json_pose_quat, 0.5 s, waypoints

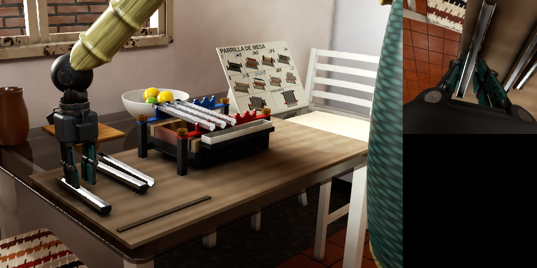R 795 150 90, -3 0 -100, -18 -98 0, 26. Base. Camera -75 756 515, 62 -73 -30, -76 -65 2
{"arm": {"position": [0.795, 0.150, 0.090], "rotation": [0.000, 0.996, -0.091, -0.016], "gripper": 0.026}, "base": [0.000, 0.000, 0.000]}

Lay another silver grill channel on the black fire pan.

{"arm": {"position": [0.796, 0.149, 0.063], "gripper": 0.034}}
